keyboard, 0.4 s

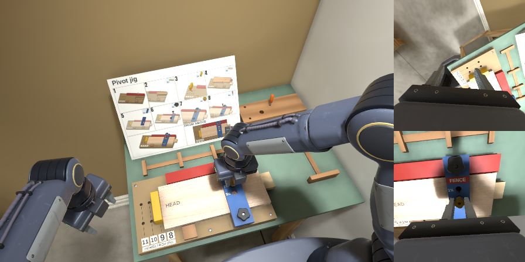R 79 721 317, 0 100 0, 97 0 23, 23. L -267 633 192, 0 100 0, 38 0 92, 73. Base. Camera 1673, -3 82 57, 100 4 0

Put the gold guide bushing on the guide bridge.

R> f9 s1 x23
